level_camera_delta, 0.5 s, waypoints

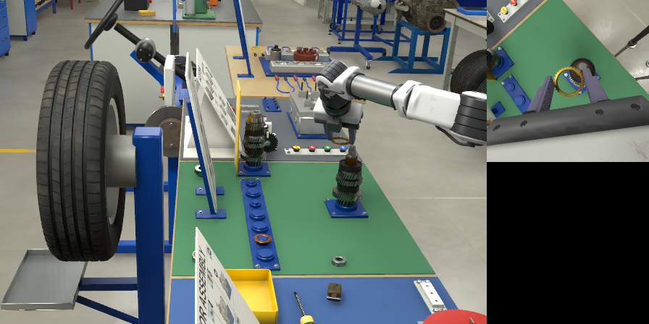R 270 534 1477, 23 82 52, 91 0 -40, 48. Base. Camera 748, 1 38 92, 100 -4 0

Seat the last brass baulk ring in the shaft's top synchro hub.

R534503510500505499490
